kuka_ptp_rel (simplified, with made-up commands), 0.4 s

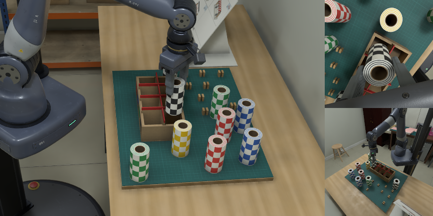R joints -34 27 83 0 69 34, 433 249 1052, 1 0 -100, -1 -100 0, 49. Torso joints 528. Base. Camera 1031 -662 1861, -44 63 -63, 79 61 6

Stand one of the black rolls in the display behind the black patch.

PTP_REL {A1 -0.01, A2 3.00, A3 3.20, A4 0.00, A5 -6.20, A6 0.01}
GRIP(46.8)
